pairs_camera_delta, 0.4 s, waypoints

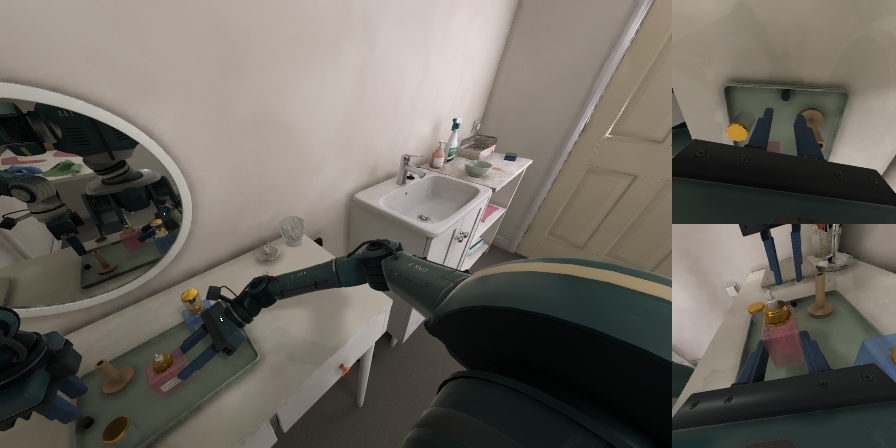R -320 289 481, -70 61 -37, -67 -40 62, 44. L -450 305 394, 1 84 54, -53 -45 72, 30. Base. Camera 551, 0 -84 -55

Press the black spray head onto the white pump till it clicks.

R: position x=+0 y=+0 z=+0 rotation rx=+0.0 ry=-0.1 rz=+0.0 grip=-10 | L: position x=-6 y=+34 z=+19 rotation rx=+0.0 ry=-8.9 rz=-5.5 | base forward=+0 left=+0 turn_left=+0.0
